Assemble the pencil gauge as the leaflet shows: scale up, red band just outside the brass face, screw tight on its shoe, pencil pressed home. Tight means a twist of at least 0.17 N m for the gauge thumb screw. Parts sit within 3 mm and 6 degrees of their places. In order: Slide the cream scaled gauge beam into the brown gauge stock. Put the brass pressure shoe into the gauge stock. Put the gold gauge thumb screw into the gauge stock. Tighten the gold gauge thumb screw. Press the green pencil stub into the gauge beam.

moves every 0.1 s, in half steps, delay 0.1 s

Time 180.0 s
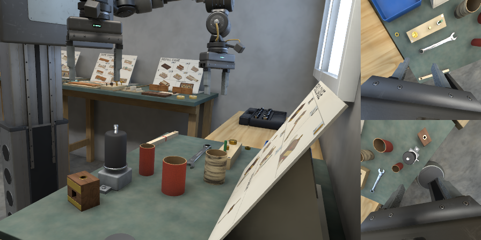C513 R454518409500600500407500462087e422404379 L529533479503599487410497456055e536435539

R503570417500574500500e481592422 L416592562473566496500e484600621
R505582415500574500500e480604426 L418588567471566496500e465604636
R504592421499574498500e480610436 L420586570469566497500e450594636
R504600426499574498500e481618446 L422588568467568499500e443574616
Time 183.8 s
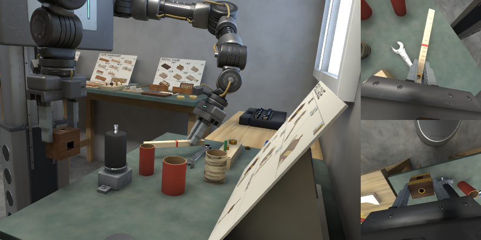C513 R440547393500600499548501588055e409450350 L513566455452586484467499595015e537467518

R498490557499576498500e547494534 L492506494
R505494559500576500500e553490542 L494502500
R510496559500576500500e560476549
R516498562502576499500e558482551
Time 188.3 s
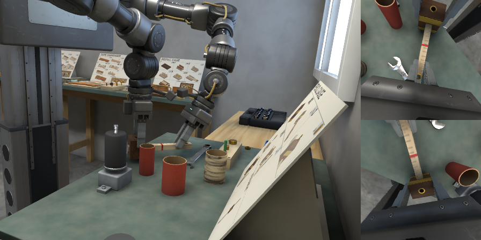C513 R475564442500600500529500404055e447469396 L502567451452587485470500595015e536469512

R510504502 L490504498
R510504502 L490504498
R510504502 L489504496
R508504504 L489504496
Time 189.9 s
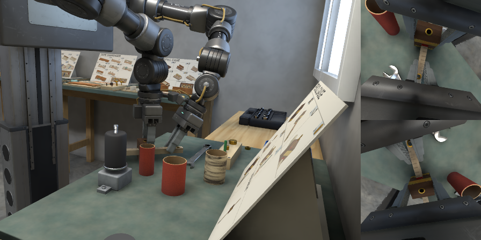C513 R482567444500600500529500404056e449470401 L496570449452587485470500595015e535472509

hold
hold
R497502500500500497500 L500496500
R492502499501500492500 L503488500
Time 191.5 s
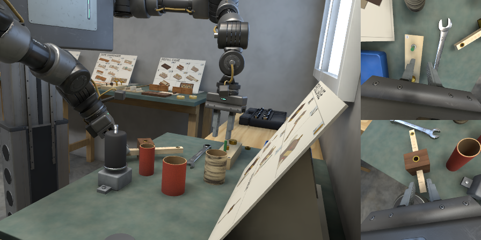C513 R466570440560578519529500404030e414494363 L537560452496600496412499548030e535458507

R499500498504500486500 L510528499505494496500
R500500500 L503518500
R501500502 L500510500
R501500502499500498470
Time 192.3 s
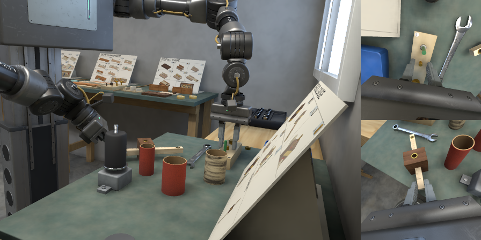C513 R465570439568571520529499404016e404502361 L540566451500600500409500542030e533463502

hold
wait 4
L500500500500500500470
hold
hold
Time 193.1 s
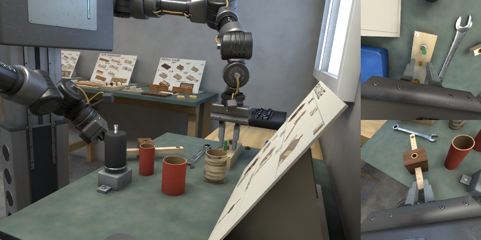C513 R465570439568571520529499404015e403502361 L540567451500600500409500542022e533463502

hold
hold
hold
L498498501
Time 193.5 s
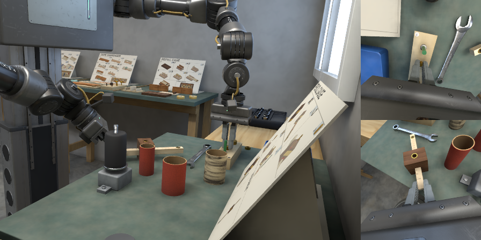C513 R465570439568571520529499404015e403502361 L540567451500600500409500542008e533463502

L498494501
L497488500
L487480500499498498500
L471474503499494498500
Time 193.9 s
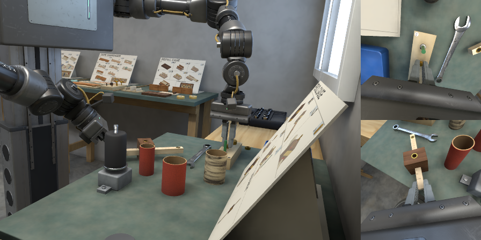C513 R465570439568571520529499404015e403502361 L540565451500600500409500542008e534462502

L446468504499492498500
L422468500499490498500
L400474495497488497500e498486488
L383482488497488497500e491494471
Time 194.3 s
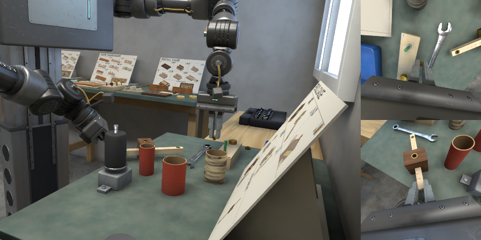C513 R465570439568571520529499404015e403502361 L527559452502600499407502536008e535459504

L378488482499488498500e483498449
L377492478500488500500
L377494475503488503500
L382496474502486506500
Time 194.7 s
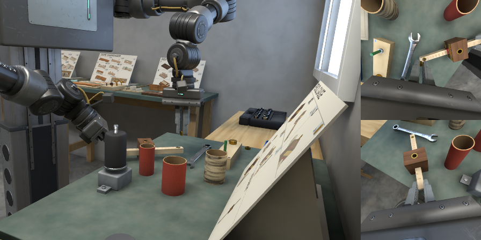C513 R465570439568571520529499404015e404502360 L503556448504600498404504528008e531458495

L394498477502486506500
L415502483503488503500
L440504490503490503500
L466508497
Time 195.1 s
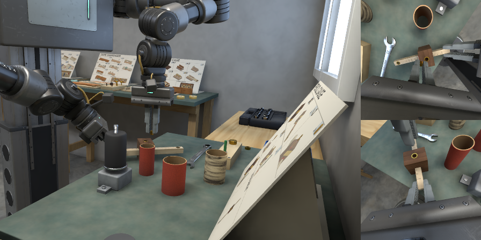C513 R465570439568571520529499404015e404502360 L482556444501600500402501519008e524461481

L486510499
L497508500
hold
hold
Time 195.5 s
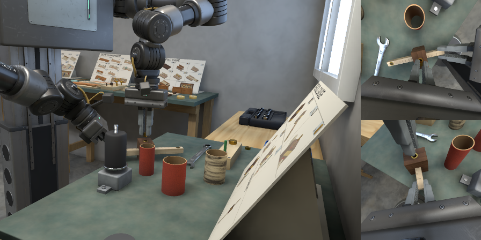C513 R465570439568571520529499404015e404502360 L479558444500600500402500517008e522463478

L500500500500498500500
L500502500
L501504502
L503506503
L503508503
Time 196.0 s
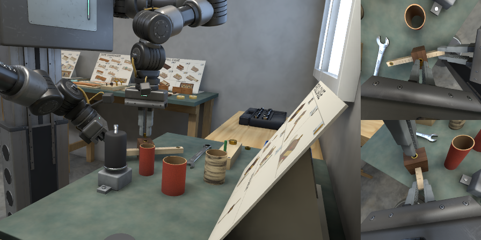C513 R465570439568571520529499404015e404502360 L479558444500600500401500517008e522464478

L501510502
L500510500
L500510500
L500510500
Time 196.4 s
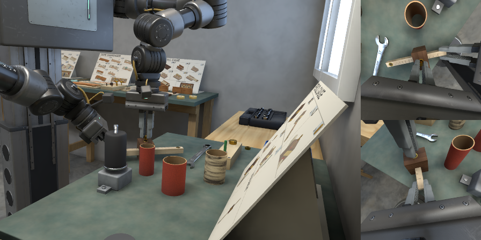C513 R465570439568571520529499404015e404502360 L480560444500600500401500517008e522465478

L500508500
L500506500
L500504500
hold
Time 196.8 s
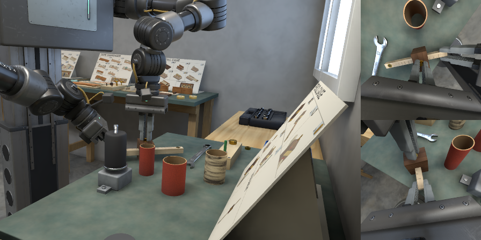C513 R465570439568571520529499404015e404502360 L480562444500600500401500517008e522467479

hold
L500500500500500500510
hold
hold
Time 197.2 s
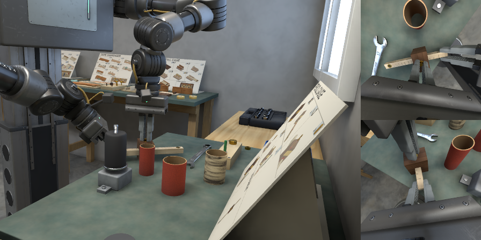C513 R465570439568571520529499404015e404502360 L480562444500600500401500517014e522467479

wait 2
L501496502
L504488502500498500503
L519478507500490500500e513474515
L538468515500482503506
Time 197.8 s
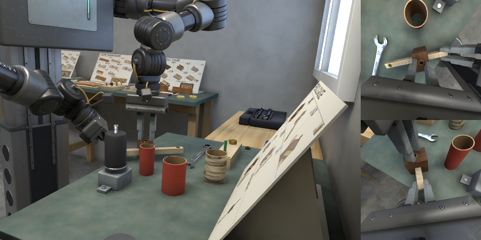C513 R465570439568571520529499404015e404502360 L480561444500600500401500516021e522466479

L562466524500470506500
L582468533501460507507
L602474537502454506500
L613482538502452506506
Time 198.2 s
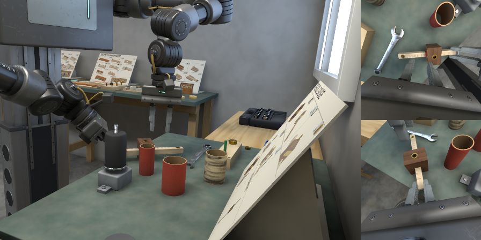C513 R465570439568571520529499404015e403502361 L492555448497600500400497496034e529460491

L617492537503450503500
L618500534503452500503e519490573
L618508534502452496500e515496558
L618516534502450493500e510506549
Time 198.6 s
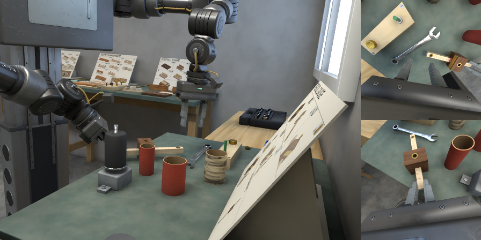C513 R465570439568571520529499404015e403502361 L516553456494600500408495462043e536458508

L609526537502452493500e508516538
L602534537502454493500e504520530
L581542531500462494500e503524519
L560542525499472496500
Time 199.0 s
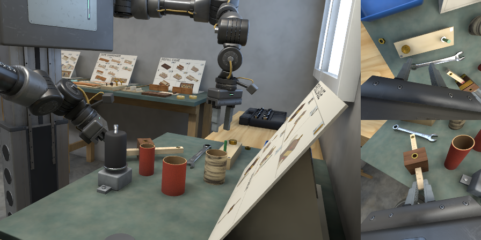C513 R465570439568571520529499404015e403502360 L538557463498600500426499433043e537460517

L534538516500484497500
L515530508500492497500
L504524502
L500514500
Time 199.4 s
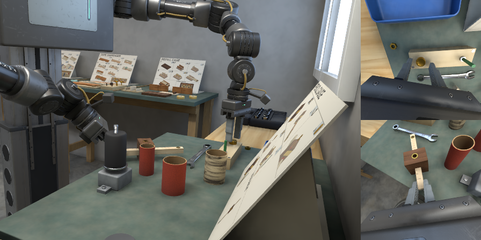C513 R465570439568571520529499404015e404502360 L547565467499600500436500423043e537465518

L500508500
hold
hold
hold
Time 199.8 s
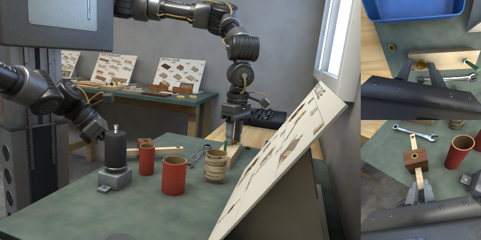C513 R465570439568571520529499404015e404502360 L547567467500600500436500423043e537467518

L497498500500500500460
L497498500500500500460
L500500500500500500460
L500500500500500500466
L500500500
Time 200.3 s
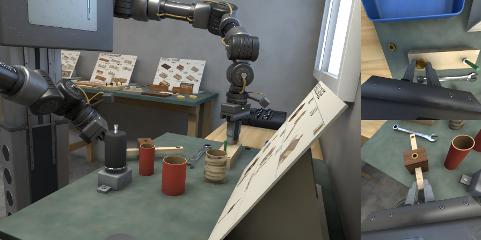C513 R465570439568571520529499404015e404502360 L547567467500600500436500423024e537467518

hold
hold
L500496500
L500490500
L499480498
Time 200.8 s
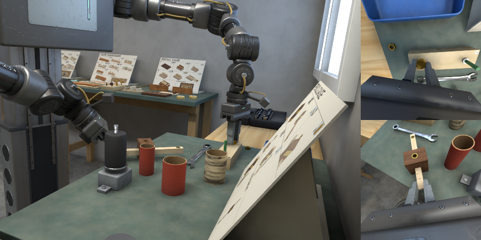C513 R465570439568571520529499404015e404502360 L547567467500600500436500423023e537466518

L492472496500502500500
L474466491500508500500
L451466481500514500500
L423470473501520502500
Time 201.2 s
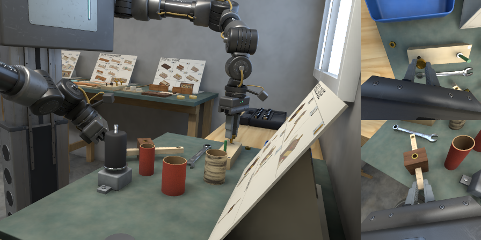C513 R465570439568571520529499404015e404502360 L544561466500600500433500425023e537464519

L399476464501524502500e495482465
L384480459500526500500
L377484457500526500500
L374488459501524502500
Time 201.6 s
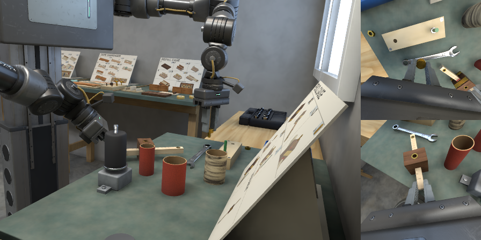C513 R465570439568571520529499404015e403501361 L523556459501600500422501438023e537460513

L375486456500524503500e477498420
L375486456500524503500
L379486458500526500500e459484398
L391490463500526500500e455478402
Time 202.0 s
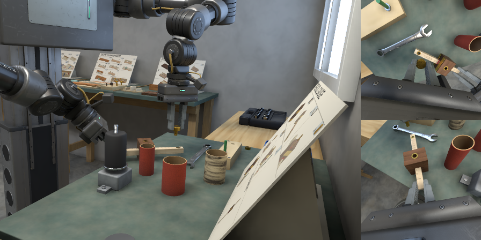C513 R465570439568571520529499404015e403502361 L498554450500600500412500452023e532461497

L409496469500524500500e456484417
L435504479501518502500
L461510488501510502500
L485510494498504501500
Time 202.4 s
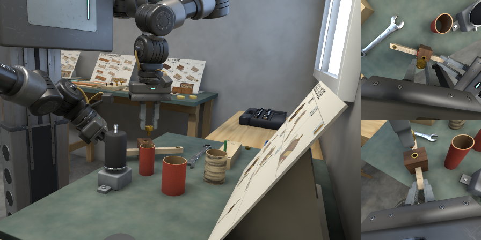C513 R465570439568571520529499404015e404502360 L481554444500600501406501466023e523458479

L496508498498502501500
hold
L500500500
hold
hold
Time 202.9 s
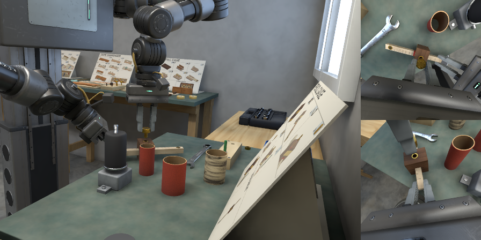C513 R465570439568571520529499404015e404502360 L479555444500600500406500467023e522460478

hold
L501502502
L500504500
L498508501
L498508501
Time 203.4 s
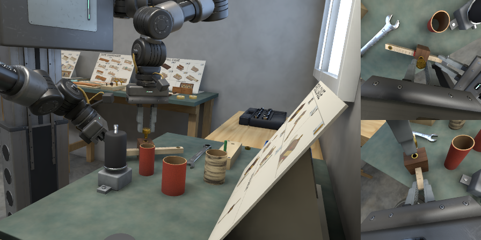C513 R465570439568571520529499404015e404502360 L480556444500600500406500467023e522460478

L500510500
L500510500
L500510500
L500508500
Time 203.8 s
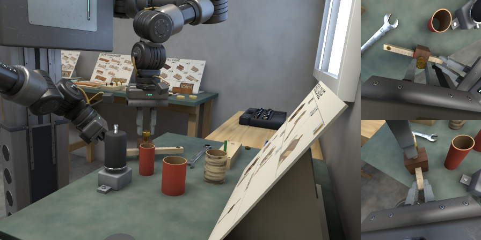C513 R465570439568571520529499404015e404502360 L479558444500600500406500467023e522462478

L500508500
L500508500
L500508500
hold
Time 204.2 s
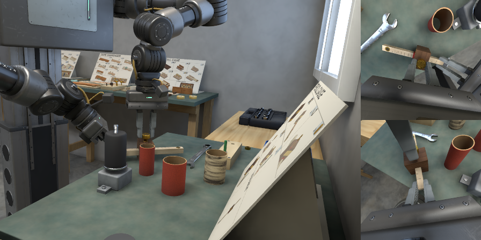C513 R465570439568571520529499404015e404502360 L480560444500600500406500467023e522463478

L500500500
hold
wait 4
L500500500500536500500
L500500500500574500500
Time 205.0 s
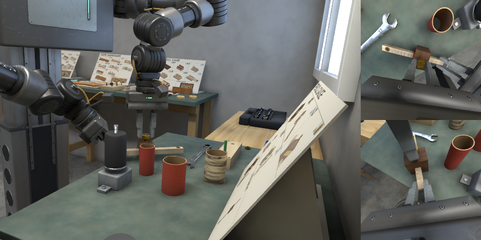C513 R465570439568571520529499404015e404502360 L480560444500600500406500467023e522464478

L500500500500602500500
L500500500500614500500e496480493
L500500500500620500500
L500500500500620500500
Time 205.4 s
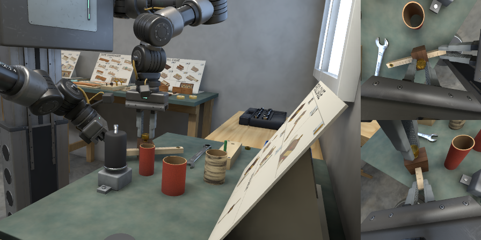C513 R465570439568571520529499404015e404502360 L480560444500600500405500531023e521461477

Re501500502 L500500500500620500500e494480490
L500500500500620500500
L500500500500622500500
L500500500500622500500e491484489
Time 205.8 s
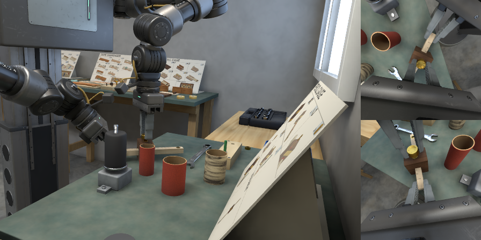C513 R465570439568571520529499404015e404502360 L480560444500600500461500592023e520457475

L498500501500622500500
L498500501500620500500
L498500501500620500500e490478488
L500500500500620500500
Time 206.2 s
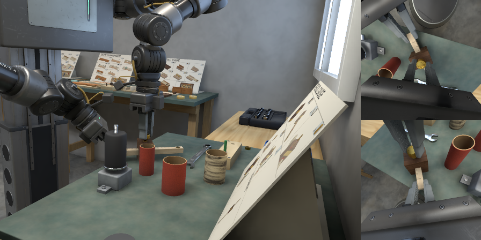C513 R465570439568571520529499404015e404502360 L480560444500600500546500589023e519454474

L500500500500622500500e495488494
L498500501502622499500e499506498
L498500501502622499500
L500500503500620500500
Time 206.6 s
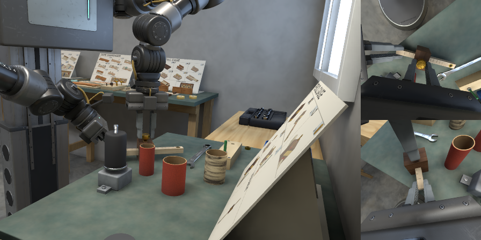C513 R465570439568571520529499404015e404502360 L479560443500600500597500523023e517451472

L500500503500622500500e501500502
L500500503500620500500
L501500502502622499500
L501500502502622499500e500506500
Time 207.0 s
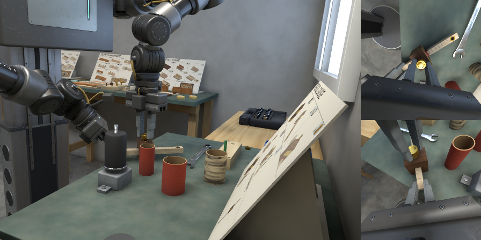C513 R465570439568571520529499404015e404502360 L479560444500600500581500441023e517451472

L501500502502620499500
L500500503501620502500
L500500503501620502500
L498500501500620500500
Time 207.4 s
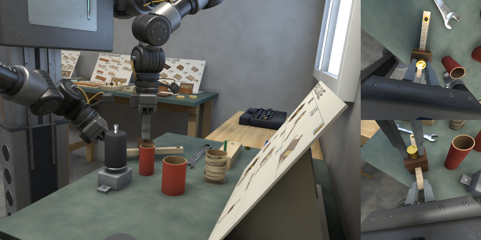C513 R465570439568571520529499404015e404502360 L479560444500600500508500400023e517451472

L498500501500606500500
L500500500500584500500
L500500500500548500500e491490492
L500500500500518500510
